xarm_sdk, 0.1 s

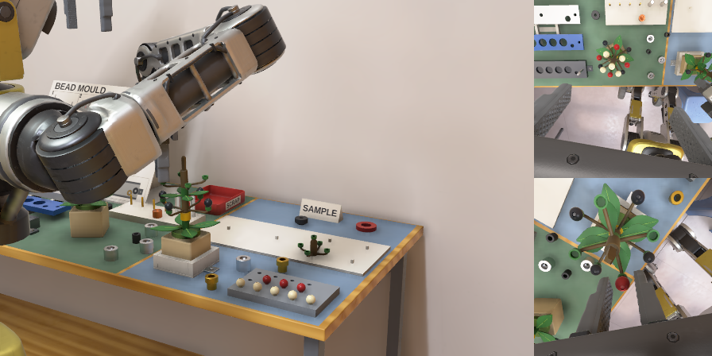R 375 34 183, 0 0 -100, -52 -85 0, 26. L 400 280 442, 0 0 -100, 0 -100 0, 110. Base. Camera -400 -930 527, 71 65 -28, 67 -74 0
right.set_servo_cartesian([374.6, 34.2, 183.1, 179.9, 0.0, -31.4])
right.set_gripper_position(198)
left.set_servo_cartesian([399.7, 279.8, 442.0, -180.0, 0.0, 0.0])
left.set_gripper_position(850)
base.move(0.0, 0.0, 0.0)

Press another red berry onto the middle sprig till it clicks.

right.set_servo_cartesian([374.1, 28.9, 207.2, 179.9, 0.0, -31.4])
left.set_servo_cartesian([399.8, 279.8, 441.9, -180.0, 0.0, 0.0])
base.move(0.1, 0.1, 0.0)
